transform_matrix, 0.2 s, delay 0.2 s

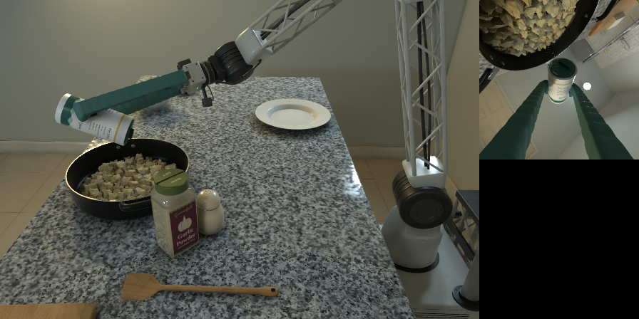R 989 131 201, 86 48 -18, -27 73 63, 75. Camera 577 1019 608, 4 -86 -51, -100 -4 0
matrix: -0.436 -0.270 0.859 0.989 0.495 0.725 0.479 0.131 -0.752 0.633 -0.182 0.201; gripper: 0.075

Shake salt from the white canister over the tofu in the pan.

matrix: -0.417 -0.297 0.859 0.985 0.467 0.741 0.483 0.165 -0.780 0.602 -0.170 0.196; gripper: 0.060
